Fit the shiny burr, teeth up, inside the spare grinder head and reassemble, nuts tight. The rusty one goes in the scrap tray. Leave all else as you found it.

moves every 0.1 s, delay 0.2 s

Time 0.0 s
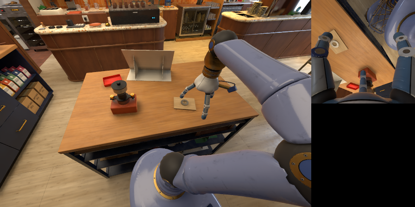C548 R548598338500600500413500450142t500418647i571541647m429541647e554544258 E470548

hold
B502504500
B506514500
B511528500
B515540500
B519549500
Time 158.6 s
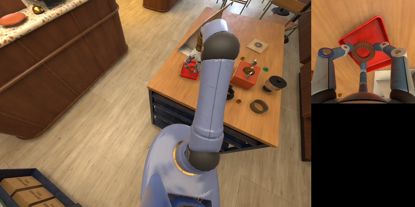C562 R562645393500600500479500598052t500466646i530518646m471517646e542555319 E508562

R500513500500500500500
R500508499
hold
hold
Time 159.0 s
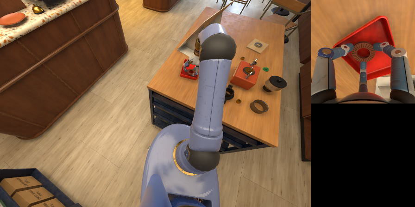C562 R562652393500600500480500598052t500466646i530518646m471517646e542557321 E508562

R500499501t500511497i484492495m515492495
R501498502t500504499i494497499m505497499
R501498503t500499500i501500500m499500500
R501496502t500499500i501501500m499501500
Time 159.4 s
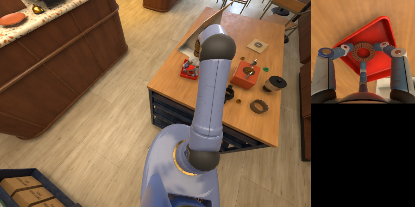C562 R562653393500600500480500598052t500466646i530518646m471517646e542557321 E508562

R500489501t500498500i501501500m499501500
R500480500t500498500i501501500m499501500
R502471498t500495500i503502500m496502500
R505466493t500495500i504502500m495502500
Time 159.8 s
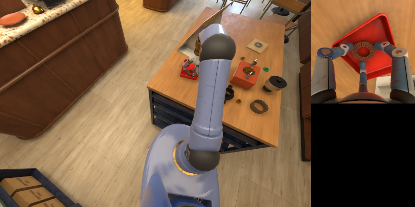C562 R562651394500600500480500598056t500465646i532519646m469518646e542557321 E508562

R513466479m496502500
R522470465
R530476455
R534481450
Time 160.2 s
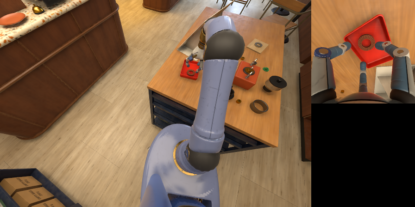C562 R565637390500600501480500598065t500459646i535520646m465520646e543551315 E508562

R535485447
R535488446
R535490446
R535491447
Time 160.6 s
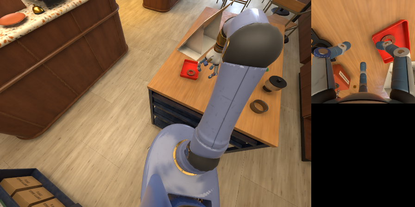C562 R580628366500600501480499598066t500459646i536521646m464521646e548537295 E508562

R535491446
R536492445
R535493446
R536493446
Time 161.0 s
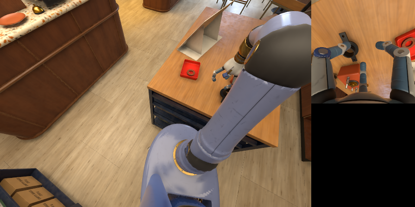C562 R595624343500600501480499598066t500459646i536521646m464521646e550532281 E508562

R536493446
R536494446
R535494446
R535494447
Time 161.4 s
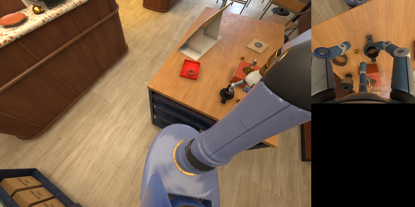C562 R608622323500600501480499598066t500459646i536521646m464521646e550530273 E508562

R536495446
R535495448
R531495453
R524496463
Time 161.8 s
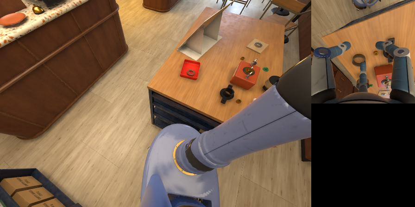C562 R622619301499600501480499598066t500459646i536521646m464521646e553530269 E508562

R514499479
hold
hold
hold
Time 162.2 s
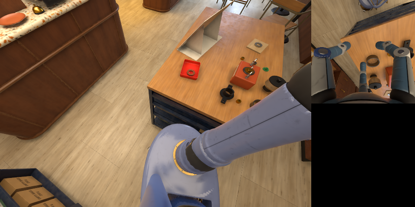C562 R633618285499600500480499598066t500459646i536521646m464521646e557531269 E508562

R500499500
hold
B499499500
B496495500
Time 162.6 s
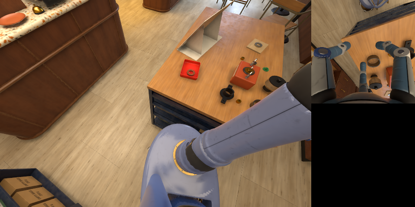C562 R633618285500600500480500598066t500459646i536521646m464521646e557531269 E508562

B492489501
B488483501
B484478501
B480473501
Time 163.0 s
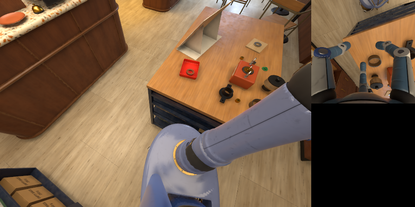C562 R633618285500600500480500598066t500459646i536521646m464521646e558531268 E508562

B477469502
B475467502
B474464502
B473463502
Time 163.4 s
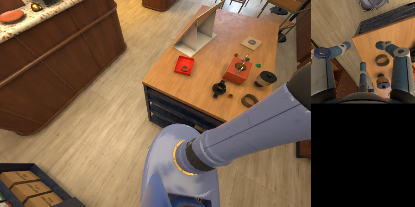C562 R633618285500600500480500598066t500459646i536521646m464521646e559531267 E508562

B473463502
B473464502
B474465502
B477469501
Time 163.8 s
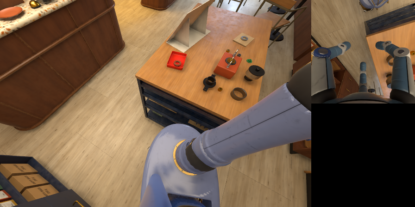C562 R633618285500600500480500598066t500459646i536521646m464521646e557531269 E508562

B480473501
R499500501 B483477501
B486481501
B491487501
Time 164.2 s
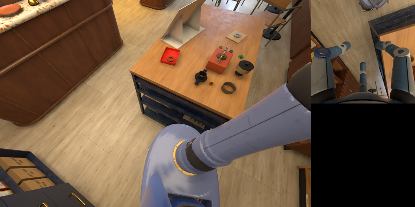C562 R633618285500600500480500598066t500459646i536521646m464521646e557531269 E508562

B495494501
B497497502
B495494505
B492488511
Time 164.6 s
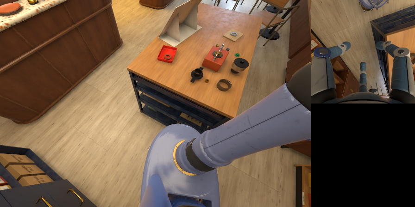C562 R633618285500600500480500598066t500459646i536521646m464521646e557531269 E508562

B487482517
B483477522
B480472526
B477468530
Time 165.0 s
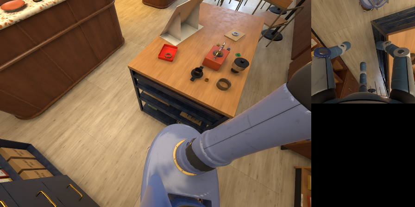C562 R633618284500600500480500598066t500459646i536521646m464521646e557531269 E508562

B475465533
B474463535
B474463535
B474463535
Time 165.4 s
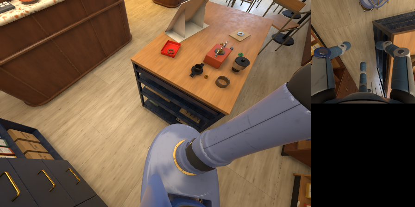C562 R633618285500600500480500598066t500459646i536521646m464521646e557531269 E508562

B474464534
B476467531
B479470528
B481474524
